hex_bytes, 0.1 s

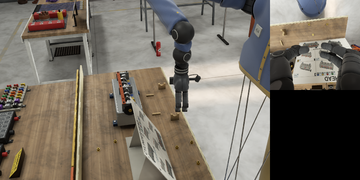R 165 800 1138, -1 100 1, -3 1 -100, 32, tips 0 -28 159, 15 26 160, -15 26 160. Base. Camera 1081, -3 52 85, 100 5 0

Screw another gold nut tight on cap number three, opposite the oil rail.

89B8CA88F7EF7FD6DDCAB800800800800800800800800800800800800
